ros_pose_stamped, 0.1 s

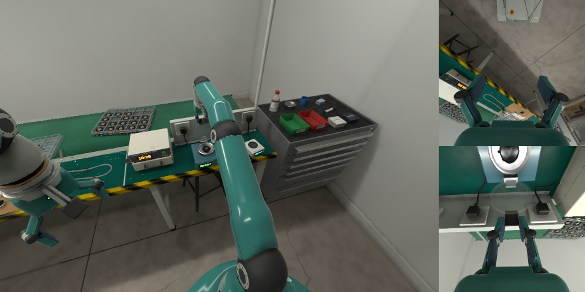R 539 -680 214, 26 -26 -93, 71 71 0, 28. L 433 -72 368, 0 0 -100, 0 100 0, 96. Camera 101 -72 725, 35 -64 -69, -88 -48 0
right_pose: {position: {x: 0.5388, y: -0.6802, z: 0.2144}, orientation: {x: 0.376, y: 0.907, z: -0.071, w: 0.174}}
right_gripper: {position: 0.0278}
left_pose: {position: {x: 0.4331, y: -0.0717, z: 0.3677}, orientation: {x: 0.001, y: -1.000, z: 0.000, w: 0.000}}
left_gripper: {position: 0.0960}

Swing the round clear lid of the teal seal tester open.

right_pose: {position: {x: 0.5381, y: -0.6809, z: 0.2120}, orientation: {x: 0.379, y: 0.906, z: -0.073, w: 0.174}}
right_gripper: {position: 0.0249}
left_pose: {position: {x: 0.4328, y: -0.0719, z: 0.3678}, orientation: {x: 0.001, y: -1.000, z: 0.000, w: 0.000}}
